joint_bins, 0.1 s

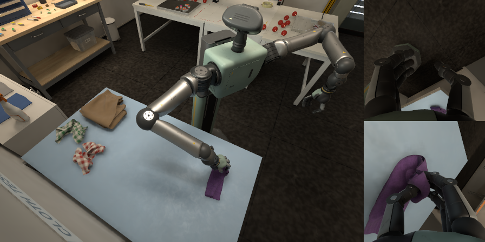R joints 88 77 -111 120 -45 9 51, 420 -251 859, 9 52 -85, 16 83 53, 10, tips 0 -15 145, 23 3 147, 0 13 147, -23 3 146. L joints 146 73 -143 121 -84 12 -62, 406 420 994, 0 0 -100, 97 -23 0, 43, tips 0 31 145, 23 -30 146, 0 -30 147, -23 -30 147. Torso joints 729. Base. Camera 649 -659 1824, -53 29 -80, 48 88 0

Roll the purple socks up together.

126 127 128 128 132 129 128 0 128 128 128 128 128 128 128 128 128 128 128 128 128 128 128 128 128 128 128 89 128 128 128 128 128 128 128 128 128 128 128 128 128 128 128 128
